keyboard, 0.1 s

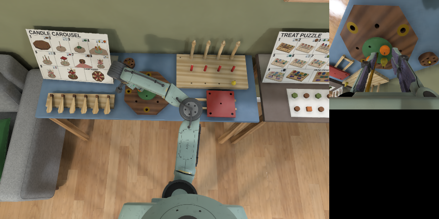R -144 1125 529, 26 95 14, -70 8 71, 39. Base. Camera 1236, 0 94 33, 100 0 0

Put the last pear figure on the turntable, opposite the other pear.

> d3 r12 s9
